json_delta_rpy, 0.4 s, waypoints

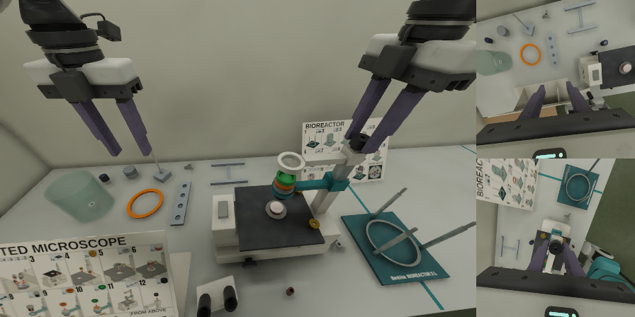R 426 -236 1176, 0 0 -100, -97 -24 0, 38. L 414 246 1149, 0 1 -100, 7 -100 -1, 55. Base. Head 2 42. Camera 153 3 1364, 74 3 -67, 4 -100 0

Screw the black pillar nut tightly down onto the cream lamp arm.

{"right": {"position": {"x": -0.3, "y": -0.4, "z": -1.3}, "rotation": {"roll": -0.1, "pitch": -0.1, "yaw": 49.7}}, "left": {"position": {"x": 0.0, "y": 0.0, "z": -0.3}}, "base": {"forward": 0.1, "left": 0.0, "turn_left": 0.0}}
